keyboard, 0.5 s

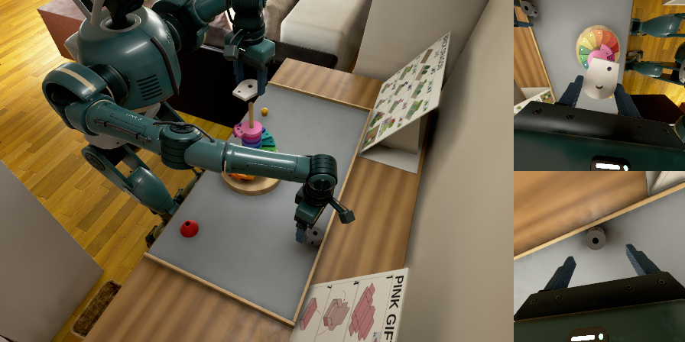R 132 743 427, 0 100 -1, -55 -1 -83, 92. L -18 496 674, 0 100 1, -79 0 62, 57. Base. Camera 1564, 0 78 63, 100 1 0

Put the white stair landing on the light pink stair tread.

L> a1 f17 s10 e1 x9
